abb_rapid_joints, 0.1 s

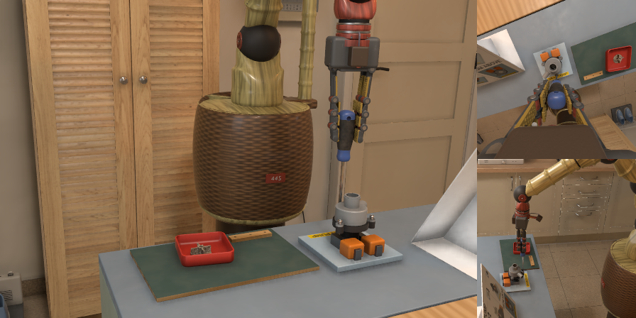R joints 4 19 22 85 0 53 7, 641 -44 242, -1 0 -100, -21 -98 0, 30. Torso joints 257. Base. Camera 1520 -568 445, -91 32 -26, 32 95 2
MoveAbsJ [4.3,19.4,22.4,85.2,0.3,53.3,7.5], vmax, fine, tool0;
g_MoveTo 30.4;
Set_torso [256.8];
Set_base [0.0,0.0,0.0];

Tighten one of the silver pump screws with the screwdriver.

MoveAbsJ [4.4,18.7,23.0,86.0,0.2,51.7,34.9], vmax, fine, tool0;
g_MoveTo 21.0;
Set_base [0.2,-0.1,0.0];
